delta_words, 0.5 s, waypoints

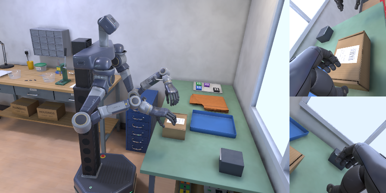R 160 654 1079, 49 87 -7, 86 -50 -12, 52, tips 15 13 124, 21 80 125, 4 80 125, -13 81 122, -28 83 109. L 202 670 1387, 8 98 -18, -32 19 93, 46, tips 15 -16 124, 21 -78 125, 4 -78 125, -12 -78 122, -27 -80 109. Base. Camera 816, 1 41 91, 100 -3 0

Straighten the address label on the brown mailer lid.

R right 0 open 1t500500500i500500500m500500500r500499500l500500500 L right 4 up 17 away 77 tipnear 7 ccw 10 tipright 2 open 6t500503500i500497500m500497500r500497500l500497500 B500500500
